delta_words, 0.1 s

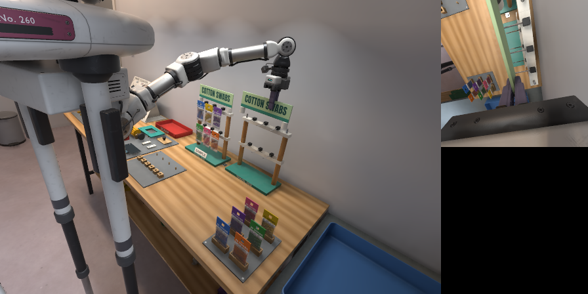R 236 226 866, -2 100 -2, 72 2 70, 4. Base. Camera 1404, 4 45 89, 100 -10 0

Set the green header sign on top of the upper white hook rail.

R right 2 away 3 close 4 B500500500
